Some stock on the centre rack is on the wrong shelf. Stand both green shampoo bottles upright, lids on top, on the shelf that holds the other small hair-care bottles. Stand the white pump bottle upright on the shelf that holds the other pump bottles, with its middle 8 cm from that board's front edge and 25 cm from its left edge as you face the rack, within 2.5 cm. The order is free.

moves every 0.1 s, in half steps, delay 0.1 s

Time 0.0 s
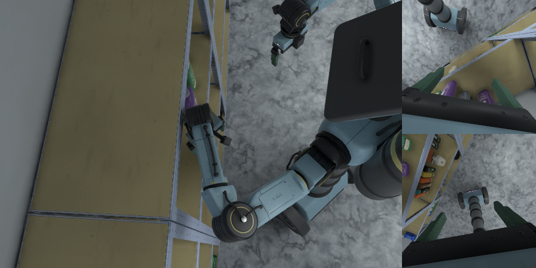C569 R537767408500600499575500566110e602719444 L466775336499600500424499434110e488726264

hold
R505500505500502500500 L506502507504498499500
R515502511500506500500 L512504518510496498500
R534506521500512500500 L527504535521490493500
R554508534500520500500 L544504555536484487497
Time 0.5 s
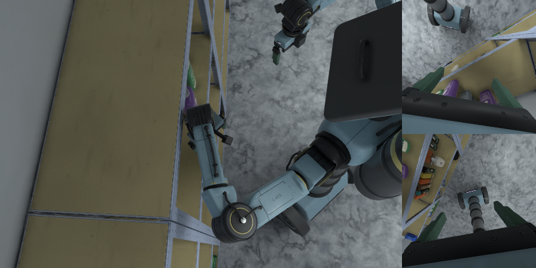C569 R541767411500600499578500562110e606719447 L469776340501600509427507432110e487728263

R569510547500524500500 L558504570543480481500
R579512553500528500500e588506532 L564502577546478477500
R582514556500530500500e593508529 L563498581546478470500
R584514556500530500500e594516524 L558498578547480466500
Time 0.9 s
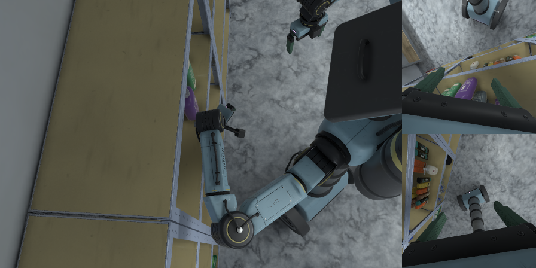C569 R557770422499600499589501545110e625721454 L482776356514590542443542430107e485739260

R583512554500530498500e595520520 L549500576545480464500
R581512554500530498500e594524514 L541504574544480462497
R577512553500530500500e591528509 L529508569542478461500
R571512549500528500500e583528502 L518514566542478461497
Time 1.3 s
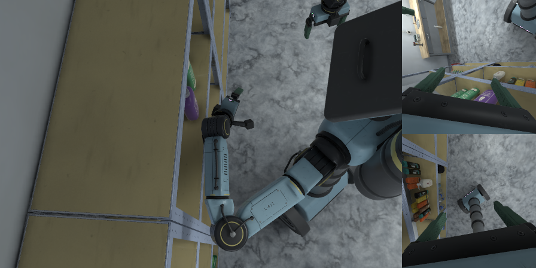C569 R574773434499600499597501523110e646726458 L491777372526565571469576442104e482754259

R556508536500520498500 L504520561540476461500
R536506522500512498500 L493526555540474461500
R517504512500506498500 L483534549538472462500e505572503
L475540543536468462500e509570504
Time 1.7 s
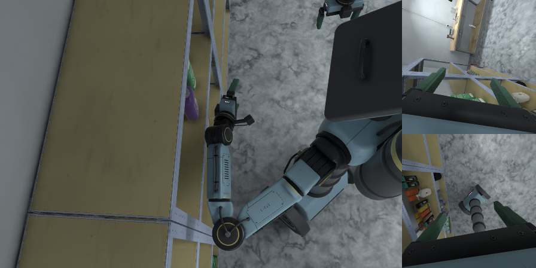C569 R583774440499600499599501512110e656730458 L490783384525532591503594466103e482770260

L471542534531466466497
R500500500 L471542524523468470500
L472542519521472474500
L475542514519472475500
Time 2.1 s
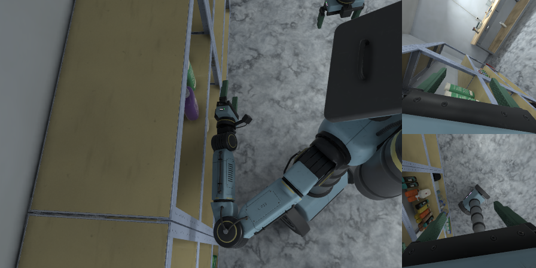C569 R583774440500600499599500512110e656730458 L485791390508509599531595489100e484781261

L473546509517470475500
L468552504515466476500
L470562503516462471500
L470570503517456469500
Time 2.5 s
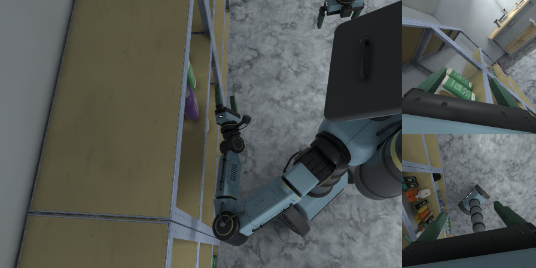C569 R583774440500600499599500512110e656730458 L479802392483496599549587512100e484788265

L474578502517452467500
L480578503515450468497
L486574503513450468500
L494570508513450468500
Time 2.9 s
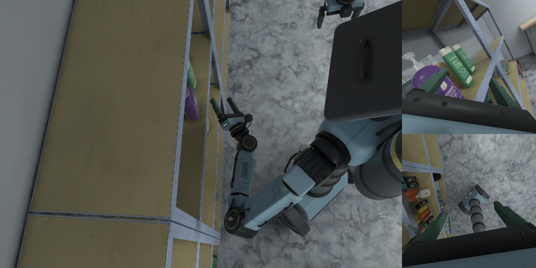C569 R583774440500600499599500512110e656730458 L474817392452493587558572538097e491806270

L497560515515450470500
L500546525516450471500
L500524535518452473500
L498504544522452474497
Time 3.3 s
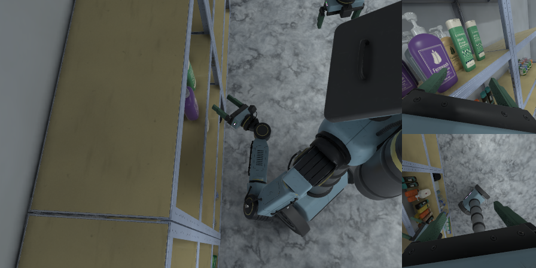C569 R583774440500600499599500512110e656730458 L474829397419499559551550570097e512831290

L489482550527452475500
L485464555529452476500
L479448557531454476500
L476438555532456478500e530478647
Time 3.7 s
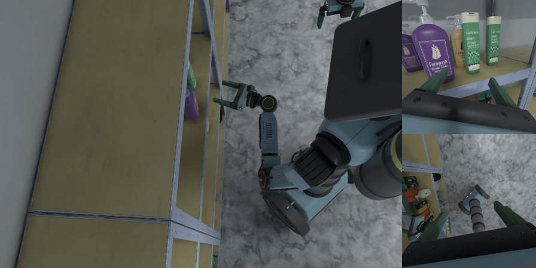C569 R583774440500600499599500512110e656730458 L470822409404505527527524593094e525837321

L479438550529460476500
L486446545527466477500
L493462532520476481497
L499478521511486487500
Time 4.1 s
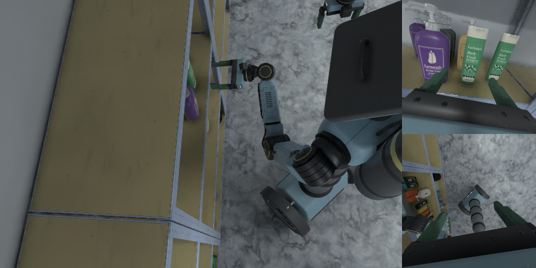C569 R583774440500600499599500512110e656730458 L467812418402517505506504600094e529830343

L500490510505494495500
hold
L500500500
hold
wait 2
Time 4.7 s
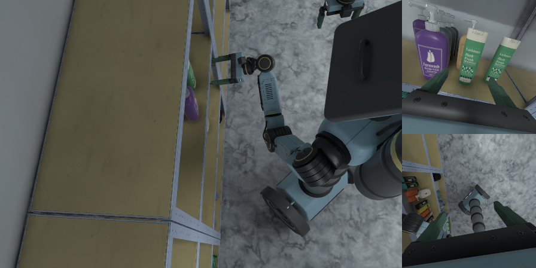C569 R583774440500600499599500512110e656730458 L467810420402520502502500600091e530827350

L490500500
L476502502
L454504505501500498500
L436504507
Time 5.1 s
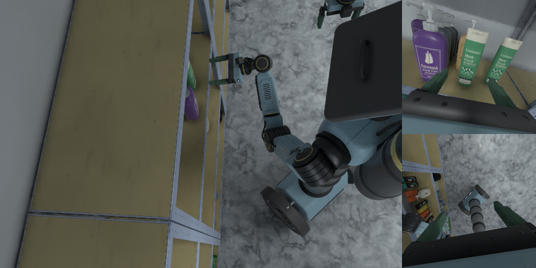C569 R583774440500600499599500512110e656730458 L463810420402521502502500600091e529826350

L431502504e460484504
L433504504
L437502503
L443500502
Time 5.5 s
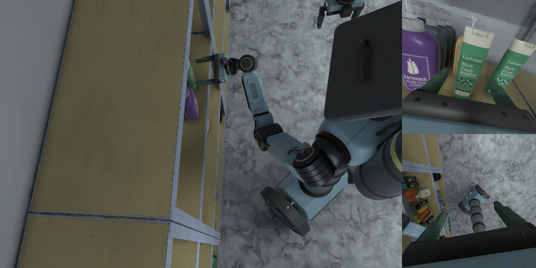C569 R583774440500600499599500512110e656730458 L447811421402521502502500600091e520822352

L449500500
L457500500
L467500502
L476500502
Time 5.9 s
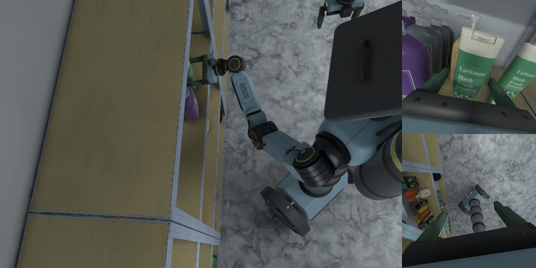C569 R583774440500600499599500512110e656730458 L437811421402521502502500600091e515819353

L485500499
hold
hold
L502500501500500500460
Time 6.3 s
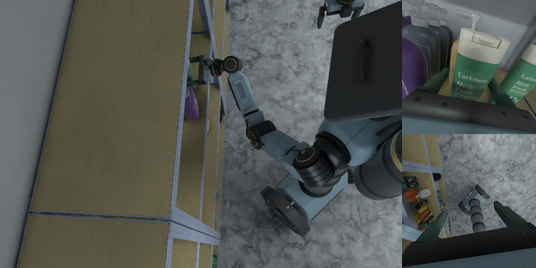C569 R583774440500600499599500512110e656730458 L435811421402521502502500600091e515818353

L502500501500500500460
L500500500500500500460
L500500500500500500460
L500500500500500500490
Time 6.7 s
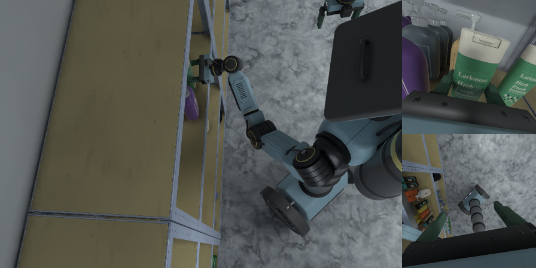C569 R583774440500600499599500512110e656730458 L435811421402521502502499600062e515819353

L500500500500500500490
L500500500500500500490
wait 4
L500486500498498500500
L506474501499498502500e495494503
L533466500e506502501
L565470497e525514500
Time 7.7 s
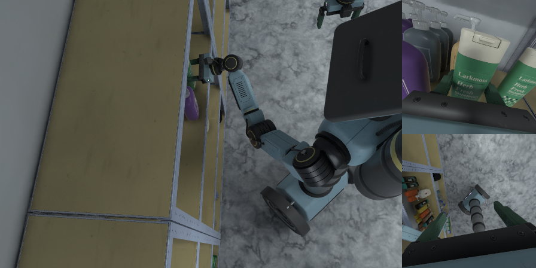C569 R583774440500600499599500512110e656730458 L437807421402521501501500600062e515818353

L592480498e541520500
L605494499
L608504494
L602512488
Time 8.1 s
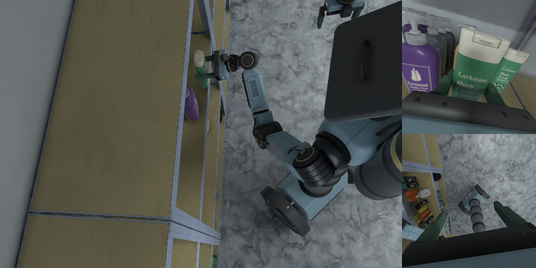C569 R583774440500600499599500512110e656730458 L454804421402521501501500600062e522822353

L579536469500500500500e542538463
L551560448500502500500e528546436
L521576435e517548418
L502582432500502500500e509542411
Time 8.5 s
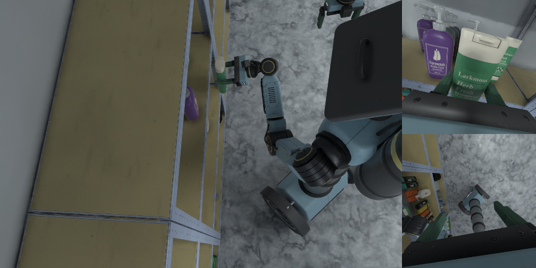C569 R583774440500600499599500512110e656730458 L472814413402521503503500600062e533833341

L496584431498504500500e504536408
L496582431e505528410
L495578435500502500500e504520417
L494570442e503514427
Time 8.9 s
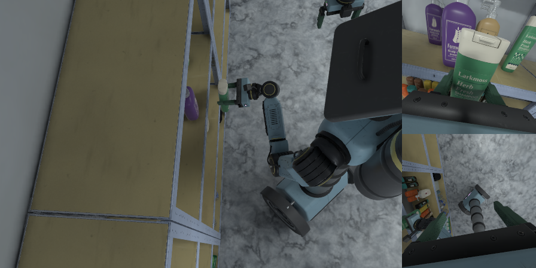C569 R583774440500600499599500512110e656730458 L471832398402520505505501600062e534839321

L498550457
L500530473
L500512490500502500500
L499504496
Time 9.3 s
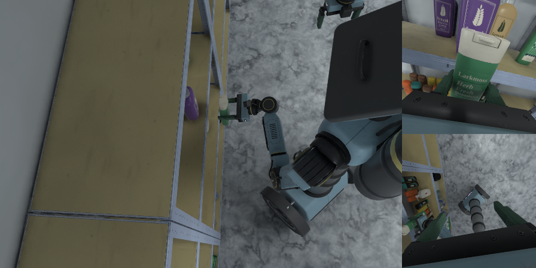C569 R583774440500600499599500512110e656730458 L470842390402521505506500600062e535840313

L500500500500500500500
hold
hold
R500504500 L500502500
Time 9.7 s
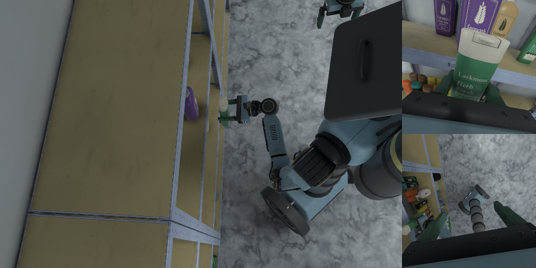C569 R583774440500600499599500512110e656730458 L470843390402521506506500600062e535840313

R500510500e500508500 L500508500e498510500
R500518500e502518500 L500516500e498520500
R502524500e500526500 L500522500e500526500
R502528500e500530500 L500528500e500532500
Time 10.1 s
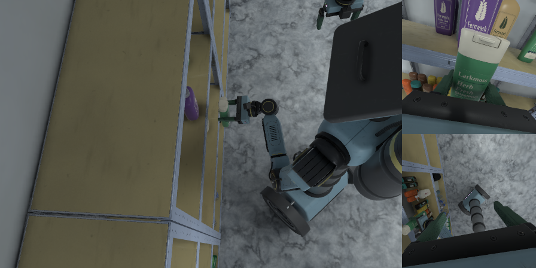C569 R583777440500600499599500512110e656734458 L470845390402521506506500600062e534844313

R500536500e500536500 L502536500e500538500
R500544500e500542500 L502542500e500542500
R500550500e500546502 L500546500e500542500
R500552500e500546502 L500550500e502542500
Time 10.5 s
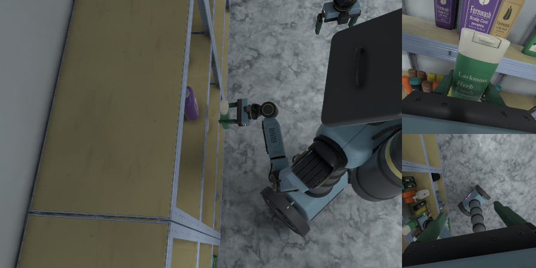C569 R583785440500600499599500512110e656740458 L470853390402521506506500600062e534850313

R500548500e500544502 L500546500e502542500
R502542500e500542500 L500540500e500542500
R502538500e500540500 L500538500e500542500
R500538500e500540500 L502538500e500540500
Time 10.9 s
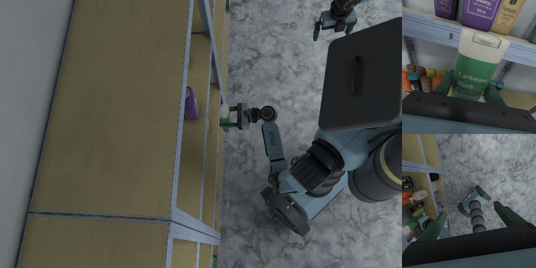C569 R583795440500600499599500512110e656750458 L470863390402521506506500600062e535859313

R500540500e500540500 L502540500e500540500
R500540500e500540500 L500538500e500540500
R500540500e500540500 L500540500e500540500
R500540500e500540500 L500538500e500540500
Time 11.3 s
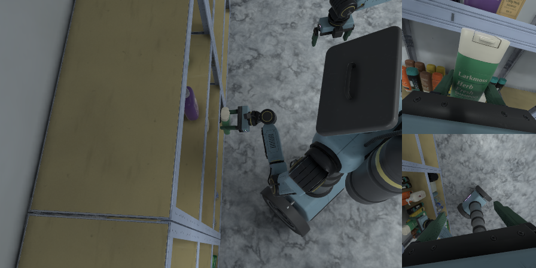C569 R583804440500600499599500512110e656759458 L470872390402520506506500600062e535868313

R500538500e500540500 L500536500e500540500
R500540500e500540500 L500538500e500540500
R500542500e500540500 L500540500e500540500
R502540500e500540500 L502540500e500540500
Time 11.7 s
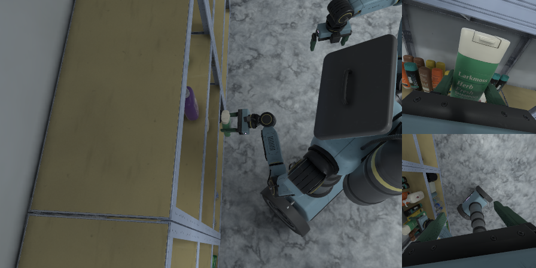C569 R583814440500600499599500512110e656770458 L470882390402521506506500600062e535879313

R502538500e500540500 L502538500e500540500
R500538500e500540500 L500536500e500540500
R500538500e500540500 L500536500e498540500
R500542500e500540500 L500540500e500540500
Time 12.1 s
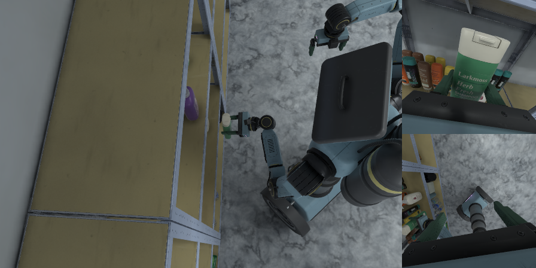C569 R583823440500600499599500512110e656779458 L470891390402521506506500600062e535888313

R500542500e500540500 L500540500e500540500
R500538500e500540500 L500538500e500540500
R500536500e500538500 L500536500e500540500
R500540500e500540500 L500538500e500540500
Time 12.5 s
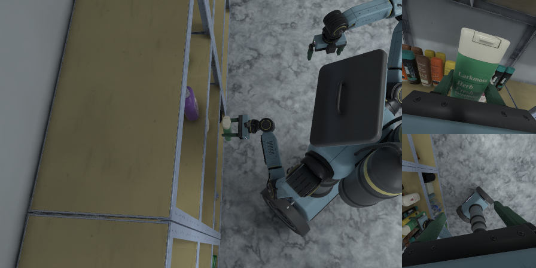C569 R583831440500600499599500512110e656788458 L470900390402520506506500600062e535897313

R500542500e500542500 L502540500e500540500
R502540500e500540500 L502538500e500540500
R502538500e502538500 L500538500e500540500
R500540500e500540500 L500538500e500540500
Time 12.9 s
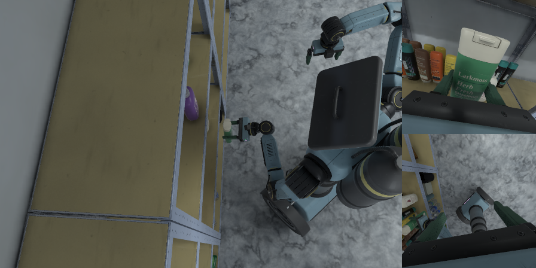C569 R583840440500600499599500512110e656796458 L470909390402520506506500600062e535906313

R500540500e500540500 L500538500e500540502
R500540500e500540500 L500538500e500540500
R500540500e500540500 L500538500e500540500
R500540500e500540500 L500540500e500540500
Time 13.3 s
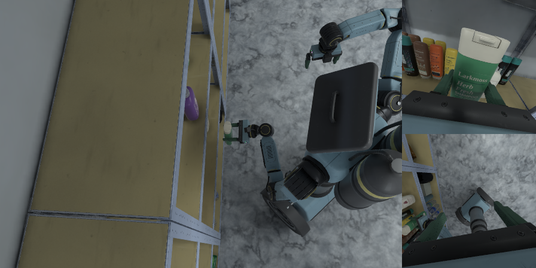C569 R583848440500600499599500512110e656803458 L470916390402520506506500600062e535912313

R500540500e500540500 L500540500e500540500
R500540500e500540500 L502538500e500540500
R500538500e500540500 L502536500e500540500
R500534500e500538500 L500534500e499540502
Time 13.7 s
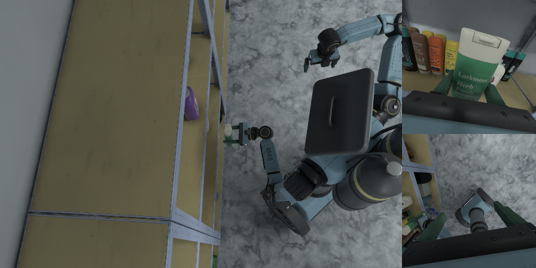C569 R583858440500600499599500512110e656814458 L470926390402520506506500600062e535924313

R502528500e500536498 L500528500e499540502
R502522500e500526498 L500520500e499530502
R500514498e500516500 L500512500e500518500
hold
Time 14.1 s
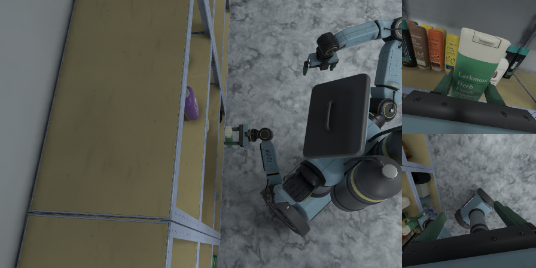C569 R584863440500600499599500512110e656819458 L470932390402521506506500600062e534929313

R500504500 L500502500
hold
hold
hold
